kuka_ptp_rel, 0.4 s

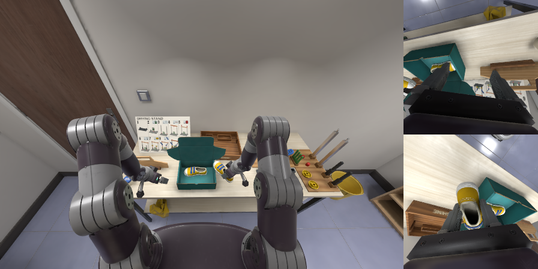R joints 3 47 4 122 -62 -17 21, 456 -151 144, 25 24 -94, -64 77 3, 44. L joints 19 26 21 128 -51 -19 12, 403 246 190, 34 -14 -93, 37 93 -1, 94. Torso joints 817. Base. Camera 41 1 898, 71 0 -71, 0 -100 0

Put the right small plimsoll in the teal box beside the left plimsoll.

R: PTP_REL {A1 -7.94, A2 7.34, A3 -9.16, A4 -4.48, A5 -37.02, A6 -2.28, A7 22.54}
R: GRIP(29.9)
L: PTP_REL {A1 0.06, A2 -0.07, A3 0.06, A4 0.04, A5 0.04, A6 -0.05, A7 -0.10}
